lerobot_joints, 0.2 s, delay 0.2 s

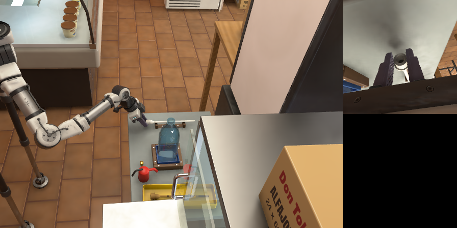R joints 55 52 -93 104 32 -75 44, 802 50 36, 50 5 -87, -10 100 0, 23. Torso joints 673. Camera 810 -1041 1196, 8 70 -71, 100 -2 8
{"j1.pos": 55.1, "j2.pos": 51.8, "j3.pos": -92.8, "j4.pos": 104.5, "j5.pos": 32.0, "j6.pos": -74.5, "j7.pos": 44.0, "grip.pos": 20, "t1.pos": 673.1}

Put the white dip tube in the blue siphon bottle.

{"j1.pos": 54.1, "j2.pos": 57.9, "j3.pos": -87.1, "j4.pos": 109.3, "j5.pos": 38.7, "j6.pos": -80.8, "j7.pos": 42.2, "grip.pos": 18, "t1.pos": 673.3}
